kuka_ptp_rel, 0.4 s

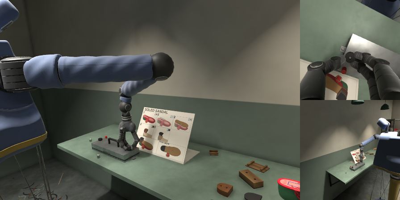R joints 90 49 -112 119 -71 -11 54, 608 -266 72, -1 0 -100, -25 97 0, 18, tips 0 -24 176, 15 21 178, -15 12 177. Torso joints 810. Base. Camera -291 -1168 620, 77 61 -20, 60 -79 -8

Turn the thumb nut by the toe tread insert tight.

PTP_REL {A1 -1.19, A2 0.36, A3 1.87, A4 0.20, A5 -1.47, A6 -0.58, A7 33.65}
GRIP(1.4)
SET_thumb({thumb_x 0.0, thumb_y 4.9, thumb_z -2.6})
SET_index({index_x 0.0, index_y -5.9, index_z -2.7})
SET_middle({middle_x 0.0, middle_y -4.1, middle_z -2.1})
SET_torso({t1 -1.6})
